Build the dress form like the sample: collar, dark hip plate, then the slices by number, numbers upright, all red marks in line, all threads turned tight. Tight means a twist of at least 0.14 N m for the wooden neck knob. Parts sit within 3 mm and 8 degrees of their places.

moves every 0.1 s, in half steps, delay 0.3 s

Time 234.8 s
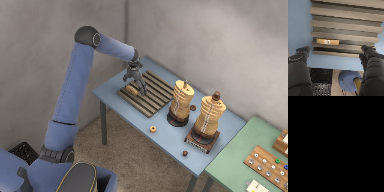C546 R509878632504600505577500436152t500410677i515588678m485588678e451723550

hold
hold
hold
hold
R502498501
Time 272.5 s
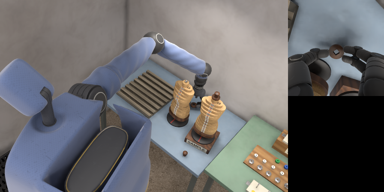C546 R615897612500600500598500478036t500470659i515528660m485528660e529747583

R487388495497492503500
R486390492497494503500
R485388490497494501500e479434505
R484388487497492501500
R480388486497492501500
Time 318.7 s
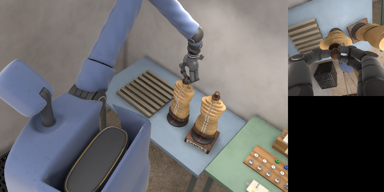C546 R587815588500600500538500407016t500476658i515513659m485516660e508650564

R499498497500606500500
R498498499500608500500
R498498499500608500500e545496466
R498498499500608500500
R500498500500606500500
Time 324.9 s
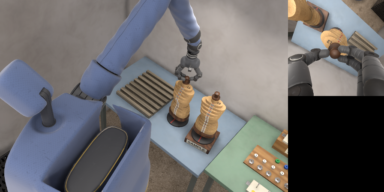C546 R585815589500600500402500521021t500472659i515515660m485515661e534640535

R498500499500568500500t500514494i500489495m500488495
R498500499500568500500
R498500499500568500500
R498500499500566500500
R498500499500554500500e525520490
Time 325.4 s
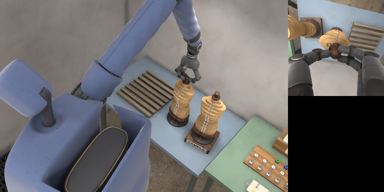C546 R586816589500600500422500563017t500475658i515515659m485515659e540640530

R498500499500540500500
R498500499500522500500
hold
hold
R499498497t500511495i500493497m500491496
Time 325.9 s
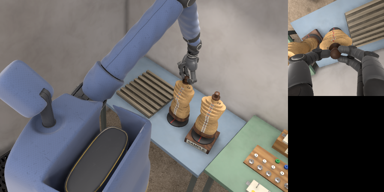C546 R586816589500600500462500593016t500475658i515514659m485515660e547642524

R499496497t500504499i500497499m500497499
R501494498t500499500i500501500m500501500
R501490498t500498500i500502500m500501500
R499478497t500497499i500503499m500503499
R496462499500502500500t500496500i500503499m500504499
R484448507t500490500i500512499m500514500
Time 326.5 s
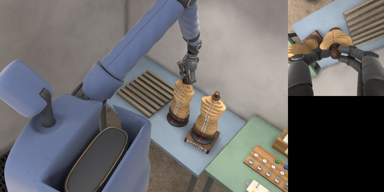C546 R586815589500600500465500594019t500474659i515515660m485516660e547642523

R469446518i500515500m500514500
R443464536t500496500i500512501m500511500
R424486552e476504540
R417498558t500501500e477510547
R421500555t500501500e481514544
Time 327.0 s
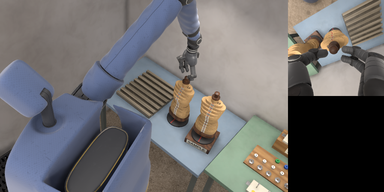C546 R583806591500600500466500594040t500465659i515527659m485528660e543636520

R437498542e487514534
R455496528e494512528
R476496512e499512519
Re503512514
R499498497
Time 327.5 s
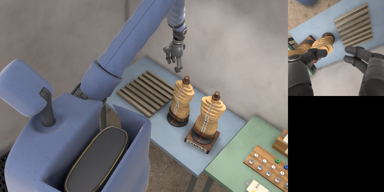C546 R565805605501600500466501594045t500465659i515533660m485533660e537636527

hold
hold
hold
hold
hold
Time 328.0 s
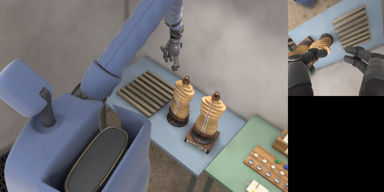C546 R562805607500600500466500594045t500465659i515533660m485533660e536636528

hold
hold
hold
hold
hold
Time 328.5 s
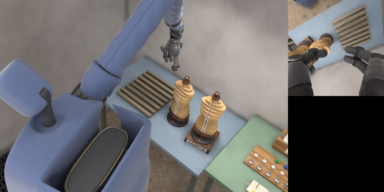C546 R562805607500600500466500594045t500465659i515533660m485533660e536636528

hold
hold
hold
hold
hold
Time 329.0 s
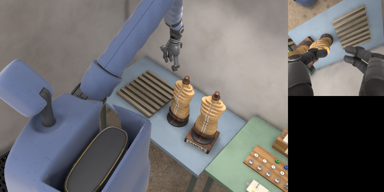C546 R562805607500600500466500594045t500465659i515533660m485533660e536636528

done
